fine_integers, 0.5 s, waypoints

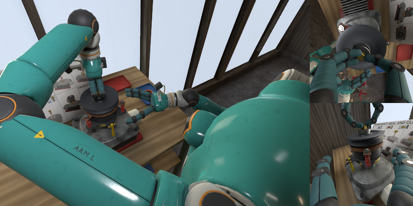R 424 37 228, 63 77 -10, 76 -64 -10, 126, tips 0 -82 142, 12 80 143, -12 80 143. L 504 105 280, -1 1 -100, 89 -46 -1, 7, tips 0 14 130, 12 -7 130, -12 -13 130. Base. Camera 72 326 708, 44 -55 -71, -74 -67 7
42419,3742,22755,-18067,-7452,-15564,12610,0,-8195,14183,1152,8047,14272,-1151,8047,14272,50392,10471,28037,-26717,-16344,68,716,0,1399,13006,1151,-733,13024,-1152,-1319,13046,0,0,0

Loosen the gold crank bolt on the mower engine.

42325,3714,22801,-18008,-7415,-15579,12610,0,-8122,14183,1152,8009,14307,-1151,8009,14307,49921,10527,27881,-14381,-27783,129,0,0,283,12378,1151,-254,12701,-1151,-797,12692,59,-38,2
